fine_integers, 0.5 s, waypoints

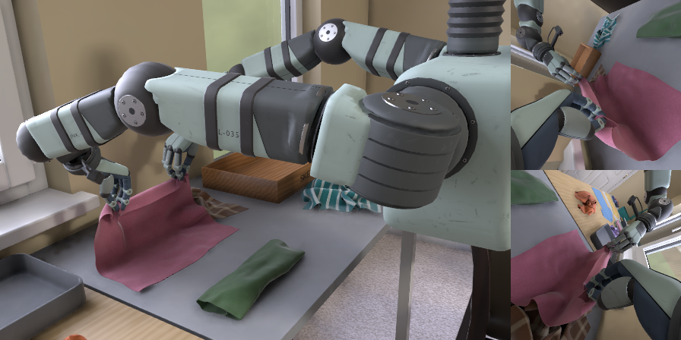R 642 -46 870, 16 4 -99, 1 100 4, 0, tips 13 40 101, 18 47 105, 3 49 104, -10 44 102. L 636 145 866, 14 -4 -99, -3 100 -5, 0, tips 14 -39 102, 18 -49 105, 3 -48 104, -11 -44 102. Base. Camera -79 681 1223, 55 -77 -33, -82 -57 -4
64193,-4649,86980,234,29756,633,0,1277,4018,10085,1823,4709,10459,287,4941,10432,-1018,4417,10249,63636,14474,86591,-518,29991,-655,0,1352,-3862,10175,1845,-4885,10479,318,-4768,10434,-1067,-4427,10218,0,0,0

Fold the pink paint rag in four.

61552,-4728,83215,266,30218,759,0,1511,5167,9515,1711,3728,10050,366,4506,10226,-1019,4410,10250,60953,14524,82850,-422,30459,-630,27,1468,-5208,9519,1706,-3837,10046,353,-4328,10229,-1066,-4499,10212,-3,4,1
